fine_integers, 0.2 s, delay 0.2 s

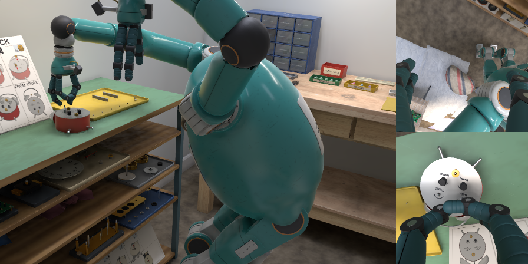R 564 -51 95, 1 0 -100, 52 86 1, 0, tips 0 -16 146, 12 -14 124, -12 15 147. L 248 362 328, 0 0 -100, 0 -100 0, 126, tips 0 75 145, 12 -74 147, -12 -74 147. Base. Camera 14 1334 559, 8 -93 -36, -99 -11 6
56407,-5129,9519,8426,30212,95,0,0,-1637,14564,1151,-1396,12444,-1152,1503,14677,24839,36247,32758,31416,2,4,12610,0,7514,14544,1152,-7408,14653,-1151,-7408,14653,0,0,0

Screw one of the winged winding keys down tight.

56352,-5646,9509,-5681,30892,1,17,0,-1553,14533,1151,-1384,12434,-1151,1492,14681,24843,36239,32755,31413,-8,6,12610,0,7514,14544,1151,-7408,14653,-1152,-7408,14653,-12,1,3
